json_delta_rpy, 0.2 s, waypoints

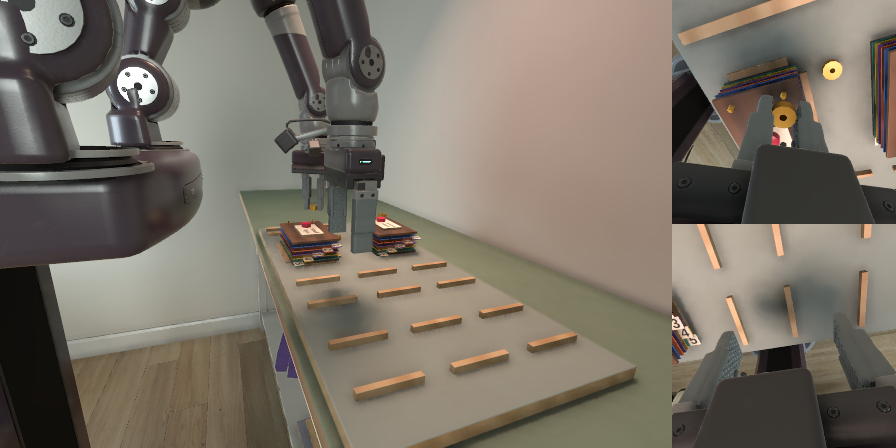R 354 -106 128, 1 0 -100, 0 -100 0, 86. L 384 186 112, -1 0 -100, 89 -46 -1, 22. Base. Camera 185 -514 261, 33 91 -26, 94 -34 3

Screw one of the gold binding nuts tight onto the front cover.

{"right": {"position": {"x": 0.3, "y": 0.0, "z": -0.1}}, "left": {"position": {"x": 0.1, "y": 0.6, "z": -15.9}, "rotation": {"roll": 0.0, "pitch": -0.1, "yaw": 0.0}, "grip": 0.00}, "base": {"forward": 0.1, "left": -0.1, "turn_left": 0.0}}
